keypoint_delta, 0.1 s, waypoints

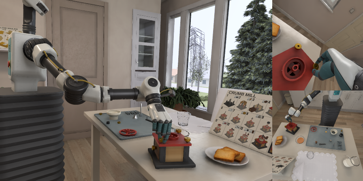R 111 278 722, -3 100 -2, 38 0 -93, 10, tips 17 29 124, 17 61 126, 6 45 63, -10 43 56, -22 42 51. Base. Camera 1143, 0 12 99, 100 -3 0

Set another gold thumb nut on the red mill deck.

R499500500500500504504500495t500496500i500504500m500500500r500499500l501498501 B500499500
